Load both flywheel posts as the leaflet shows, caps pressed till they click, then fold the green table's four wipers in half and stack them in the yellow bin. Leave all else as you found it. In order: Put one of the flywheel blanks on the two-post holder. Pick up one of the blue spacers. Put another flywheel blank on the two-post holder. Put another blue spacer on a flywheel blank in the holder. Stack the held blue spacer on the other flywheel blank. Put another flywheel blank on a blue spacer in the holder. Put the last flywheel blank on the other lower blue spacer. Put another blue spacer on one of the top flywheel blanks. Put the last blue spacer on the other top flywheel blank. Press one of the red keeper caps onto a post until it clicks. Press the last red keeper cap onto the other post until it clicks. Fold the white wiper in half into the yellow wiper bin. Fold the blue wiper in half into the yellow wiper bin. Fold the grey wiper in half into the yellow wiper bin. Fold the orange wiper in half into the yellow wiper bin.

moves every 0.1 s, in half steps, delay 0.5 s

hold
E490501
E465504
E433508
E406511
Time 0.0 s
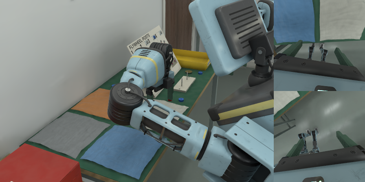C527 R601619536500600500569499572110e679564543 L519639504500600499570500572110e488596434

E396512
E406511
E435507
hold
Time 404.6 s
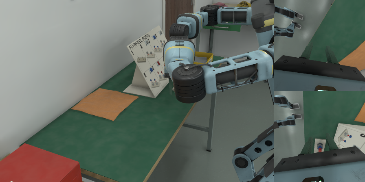C527 R544641577500600500401500515044e593583636 L537641530500600500401500514044e536591454

B514533482
B514532482
B514532482
B513531483
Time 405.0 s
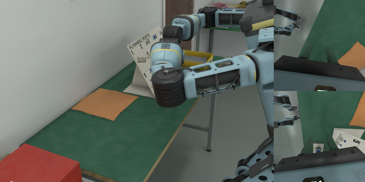C527 R537641571500600500402500520044e588583627 L528641524500600500402500519044e520591448

B513530483
B513530484
B512529484
B512528485
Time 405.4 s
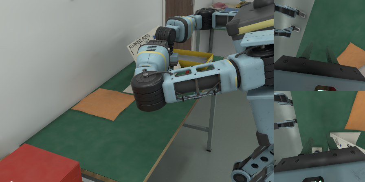C527 R528641565500600500403500526044e583583618 L516641519500600500403500526044e505591444

B512528485
B511527485
B511526485
B511525486
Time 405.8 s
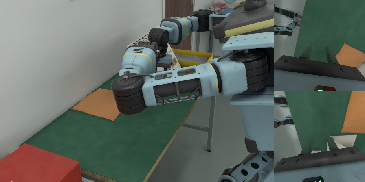C527 R520641560500600500405500531044e578583611 L506641515500600500405500530044e491591440

B510524487
B510523488
B510522488
B509521488
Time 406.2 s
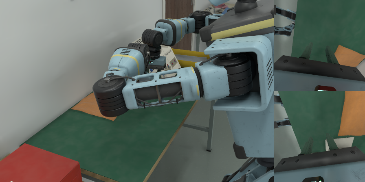C527 R513641557500600500406500535044e573583604 L497641512500600500406500535044e479591438

B508520489
B508520489
B508519490
B507518490
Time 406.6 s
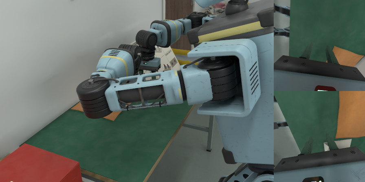C527 R507641554500600500408500539044e569583599 L489641510500600500408500539044e467591437

B507516491
B507515492
B506515492
B506514492
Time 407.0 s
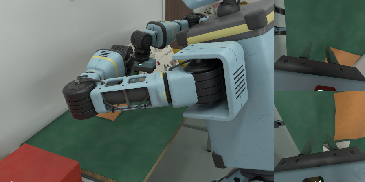C527 R502641551500600500409500542044e565583594 L482641508500600500409500542044e458591436

B505512493
B505511494
B504510494
B504509495
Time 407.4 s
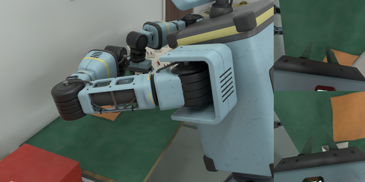C527 R497641550500600500411500545044e562583590 L476641507500600500410500544044e450591435

B503509496
B503508496
B503506496
B502505497
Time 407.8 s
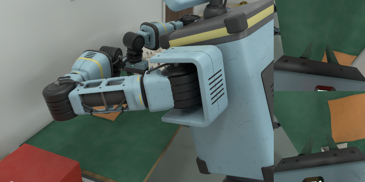C527 R494641549500600500412500547044e559583588 L472641506500600500411500546044e444591435

B501504498
B501503499
hold
hold
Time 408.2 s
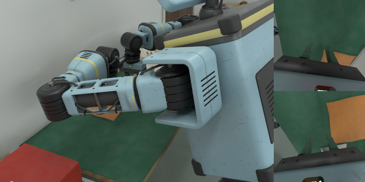C527 R491641548500600500412500548044e557583586 L469641506500600500412500547044e440591435

hold
hold
hold
hold
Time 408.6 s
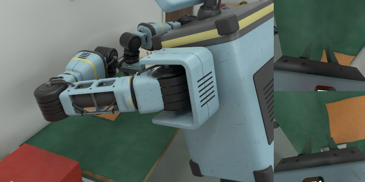C527 R491641547500600500412500548044e556583585 L468641505500600500412500548044e438591435

B500500504
B500500515
B500500525
B500500523
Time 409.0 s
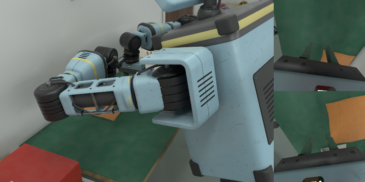C527 R491641547500600500412500548044e556583585 L468641505500600500412500548044e438591435

hold
hold
hold
hold
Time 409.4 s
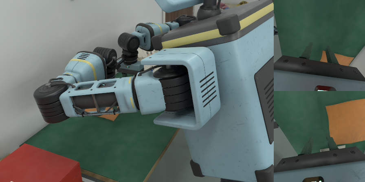C527 R488641545500600500411500546044e554583585 L467641503500600500411500545044e439591432

hold
R492506512504500499500 L492506512504500499500
R485514528509502495500 L483512529509502495500
R474520543515502492500 L471520545515502492500
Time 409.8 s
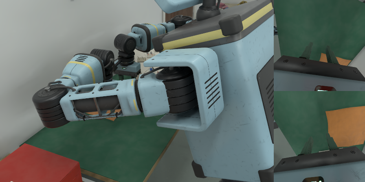C527 R485641543500600500410500543044e549583584 L466641499500600500409500542044e440591427

R466524552519502491500 L465524556519502491500
R463526558520502490500 L463526561519502491500
R463528558522502491500 L462526562519502491500
R463528558522502491500 L463524563522504491500
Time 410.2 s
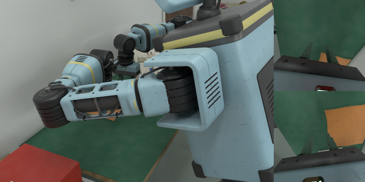C527 R484642545501600502410500543044e548583584 L465642501501600502410500543044e440591427

R465526556519502491500 L463526561522504491500
R468526554516502494500 L465524559517502492500
R472526552512502495500 L469524558513500494500
R479524549 L478524553509500498500
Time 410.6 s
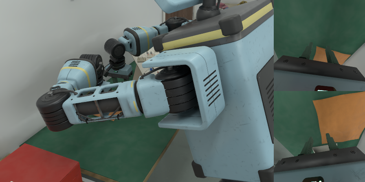C527 R478647555508599514411501545044e542583579 L458646512507599513410501544044e441595429

R482522546503500500500 L482524546
R484522542 L484522545
R484524542 L484524545
R482524543 L485524546
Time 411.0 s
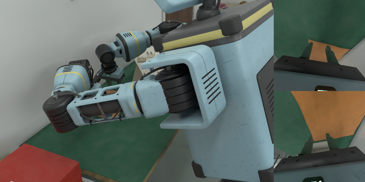C527 R470654569515595528411500546044e535585572 L449653527515595528411501546044e443600434

R483520540 L485522543500500500500
R486516532 L487518536
R492512524 L490512525
R495506513 L495506513
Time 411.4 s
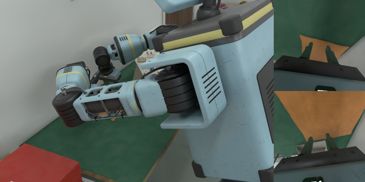C527 R467658578516594530412500547044e532588567 L445657537516594530411500546044e447602444

hold
hold
hold
hold
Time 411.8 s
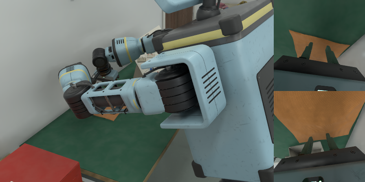C527 R463663587516594530411500546044e528592561 L442662547516594530411500546044e453602455

R501504504 L503506503
R504510507 L504510507
R505518512 L506516513
R505522517 L506520519
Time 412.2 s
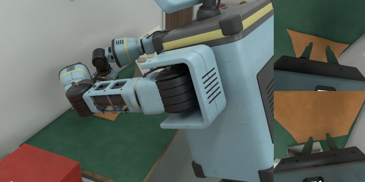C527 R463664588516594531411500546044e527592560 L442663548516594530411500546044e454602457

R505524517 L506524519
R505522517 L505522517
R505520514 L505520514
R504518510 L505518512501502499500
R501514504 L504514507
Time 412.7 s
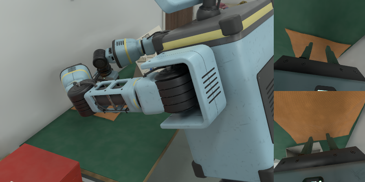C527 R464666590516594531411500547044e527594560 L442665549516594530411500546044e456603459

R499510501 L500510503
R500508500 L500508500
R500508500 L500508500
R500506500 L500508500
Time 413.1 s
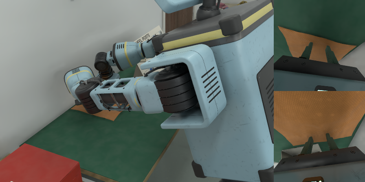C527 R465671594516594531411500546044e527597558 L444670553516594530411500546044e461604465

R499504499 L500508500
R500506500
hold
R500504500497500500500
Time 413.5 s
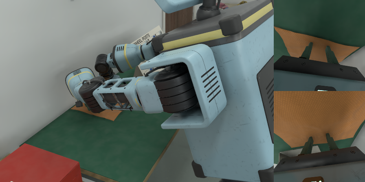C527 R465673594516594531411500546044e526598555 L444672554517594531412500547044e463605467

hold
hold
R500504500500500500494 L500508500500500500494
hold
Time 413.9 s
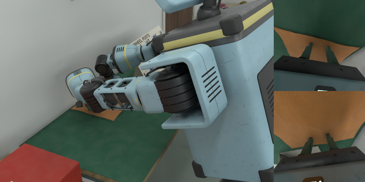C527 R465674594516594531411500546044e525599554 L444672554516594531412500547044e463605467

hold
hold
R500504500499500499494 L500508500499500501494
hold
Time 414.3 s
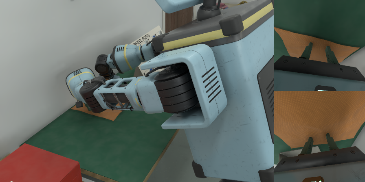C527 R465674594516594530411500546044e526599554 L444672554516594531412500547044e463605467

hold
R500504500500500500500
R500504500500500500494 L500508500500500500494
hold
